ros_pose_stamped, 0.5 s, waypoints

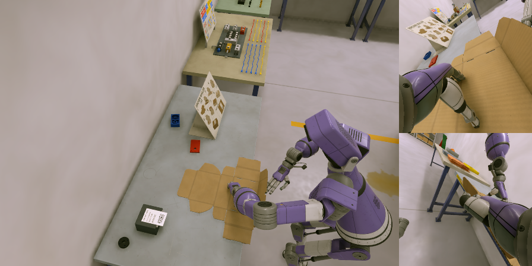R 310 -62 792, 1 22 -98, 38 90 21, 43, tips 55 91 68, 27 143 97, 5 155 100, -16 136 107. L 513 104 794, 2 -2 -100, -53 85 -3, 96, tips 15 11 123, 21 -104 125, 4 -109 124, -12 -107 122. Base. Camera 327 1020 2202, 30 -64 -71, -90 -44 2
right_pose: {position: {x: 0.3096, y: -0.0615, z: 0.7918}, orientation: {x: -0.193, y: -0.975, z: -0.110, w: 0.017}}
right_gripper: {position: 0.0428}
right_thumb: {thumb_x: 0.0553, thumb_y: 0.0914, thumb_z: 0.0675}
right_index: {index_x: 0.0269, index_y: 0.1433, index_z: 0.0967}
right_middle: {middle_x: 0.0047, middle_y: 0.1552, middle_z: 0.1003}
right_ring: {ring_x: -0.0160, ring_y: 0.1362, ring_z: 0.1069}
left_pose: {position: {x: 0.5128, y: 0.1042, z: 0.7941}, orientation: {x: -0.278, y: 0.961, z: -0.012, w: 0.008}}
left_gripper: {position: 0.0960}
left_thumb: {thumb_x: 0.0147, thumb_y: 0.0114, thumb_z: 0.1232}
left_index: {index_x: 0.0209, index_y: -0.1045, index_z: 0.1246}
left_middle: {middle_x: 0.0043, middle_y: -0.1090, middle_z: 0.1244}
left_ring: {ring_x: -0.0125, ring_y: -0.1069, ring_z: 0.1216}
base: {forward: 0.0000, left: 0.0000, turn_left: 0.000}

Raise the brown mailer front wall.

right_pose: {position: {x: 0.3480, y: -0.0262, z: 0.8068}, orientation: {x: -0.271, y: -0.962, z: -0.032, w: -0.005}}
right_gripper: {position: 0.0427}
right_thumb: {thumb_x: 0.0552, thumb_y: 0.0913, thumb_z: 0.0672}
right_index: {index_x: 0.0270, index_y: 0.1439, index_z: 0.0962}
right_middle: {middle_x: 0.0046, middle_y: 0.1554, middle_z: 0.1000}
right_ring: {ring_x: -0.0258, ring_y: 0.1450, ring_z: 0.0965}
left_pose: {position: {x: 0.5090, y: 0.1088, z: 0.7807}, orientation: {x: -0.279, y: 0.960, z: -0.007, w: 0.003}}
left_gripper: {position: 0.0890}
left_thumb: {thumb_x: 0.0163, thumb_y: 0.0066, thumb_z: 0.1248}
left_index: {index_x: 0.0209, index_y: -0.1059, index_z: 0.1238}
left_middle: {middle_x: 0.0043, middle_y: -0.1038, middle_z: 0.1262}
